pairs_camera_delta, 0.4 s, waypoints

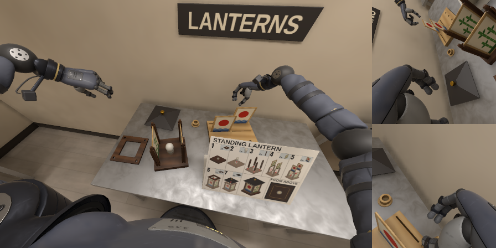R 282 -126 675, -21 69 69, -38 -71 59, 29, tips 15 24 125, 23 68 125, 6 69 125, -10 40 66, -21 39 59. L -367 -125 536, -3 25 97, -100 7 -5, 50, tips 15 -14 124, 23 -80 125, 6 -79 125, -10 -40 66, -21 -39 60. Base. Head 12 50. Camera 705, 0 -64 -77

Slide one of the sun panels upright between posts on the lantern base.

R: position x=+84 y=+4 z=+59 rotation rx=-1.7 ry=+5.8 rz=+22.9 grip=-1 thumb thumb_x=+1 thumb_y=+0 thumb_z=-1 index index_x=+0 index_y=+0 index_z=+0 middle middle_x=+0 middle_y=-1 middle_z=+0 ring ring_x=+0 ring_y=+0 ring_z=+0 little little_x=+0 little_y=+0 little_z=-1 | L: position x=+0 y=+0 z=+0 grip=-1 thumb thumb_x=+0 thumb_y=+0 thumb_z=+0 index index_x=+0 index_y=+0 index_z=+0 middle middle_x=+0 middle_y=+0 middle_z=+0 ring ring_x=+0 ring_y=+0 ring_z=-1 little little_x=+0 little_y=+0 little_z=+0 | base forward=+0 left=+0 turn_left=+0.0 | head pan=-0.2 tilt=+0.0
